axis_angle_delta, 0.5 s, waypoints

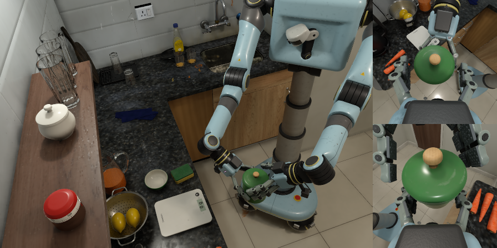R 638 -20 1072, 15 83 -54, 98 -17 0, 82. L 638 -18 1127, 0 -75 -66, -100 0 0, 104. Camera 1215 117 1976, -60 -40 -69, -47 88 -10

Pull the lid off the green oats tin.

right position: 0.0 0.0 0.0; rotation: 0.87 -0.49 -0.10 0.1; gripper: 7.3
left position: 0.0 -0.5 -0.2; rotation: 0.41 -0.61 0.68 0.2; gripper: 7.8
